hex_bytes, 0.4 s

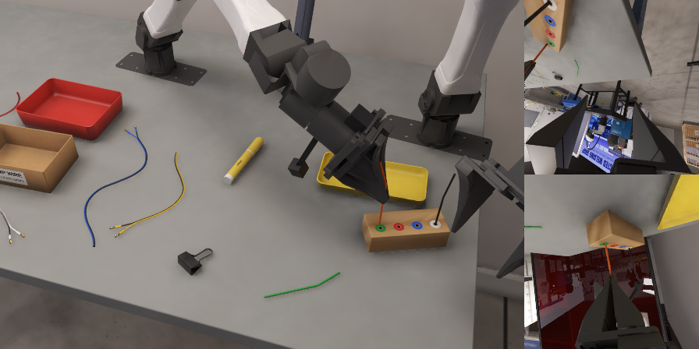R 165 578 583, 76 48 -44, 50 1 87, 2. L 266 545 458, -63 72 -29, 51 11 -85, 75. Camera 673, -1 68 74, 100 1 0

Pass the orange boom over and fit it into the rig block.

8187F382B8017EF7EBFFF8008008007FB804809010
